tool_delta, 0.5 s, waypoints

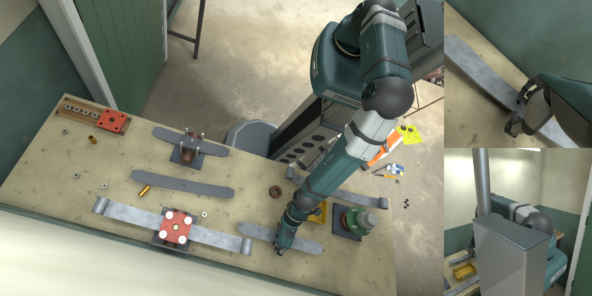R 394 855 -1, 0 100 0, -27 0 -96, 23, tips 16 21 107, 18 74 108, 6 43 67. Base. Camera 866, 19 91 37, 98 -21 0

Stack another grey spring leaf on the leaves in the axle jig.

R500500493500500499486t503520492i502480491m500501496 B499500500
